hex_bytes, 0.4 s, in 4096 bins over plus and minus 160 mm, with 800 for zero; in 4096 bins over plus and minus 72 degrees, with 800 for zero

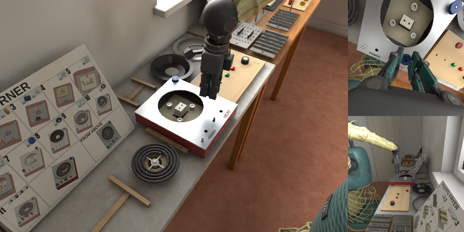R 114 528 594, 0 100 1, 37 -1 93, 22. Camera 664, 1 74 67, 100 -1 0

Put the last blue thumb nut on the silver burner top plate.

78835C7FD7FB7F7681E39
